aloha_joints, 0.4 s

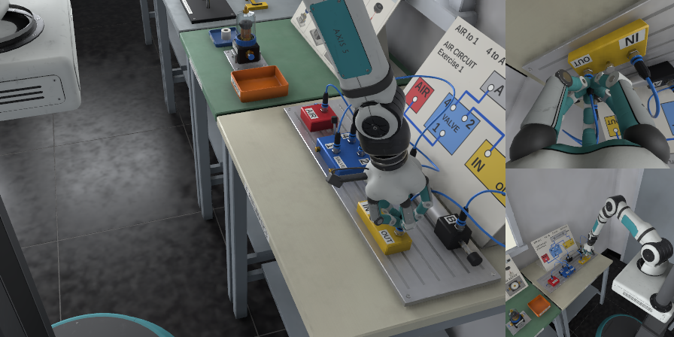R joints 18 64 89 19 9 -47, 666 -177 78, 31 -5 -95, 93 20 30, 7, tips 0 -10 142, 10 -2 142, 7 9 143, -9 9 143, -10 -4 142. Torso joints 875. Base. Camera 206 -770 771, 22 74 -64, 96 -29 0
[0.306, 1.121, 1.553, 0.325, 0.158, -0.814, 0.04, 0.000, -0.010, 0.142, 0.010, -0.002, 0.142, 0.007, 0.009, 0.143, -0.009, 0.009, 0.143, -0.010, -0.004, 0.142, 0.875, 0.000, 0.000, 0.000]

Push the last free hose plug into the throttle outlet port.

[0.307, 1.106, 1.567, 0.323, 0.156, -0.814, 0.14, 0.000, 0.012, 0.125, -0.022, 0.007, 0.113, -0.015, -0.020, 0.112, 0.014, -0.018, 0.113, 0.021, 0.007, 0.114, 0.875, 0.000, 0.000, 0.000]
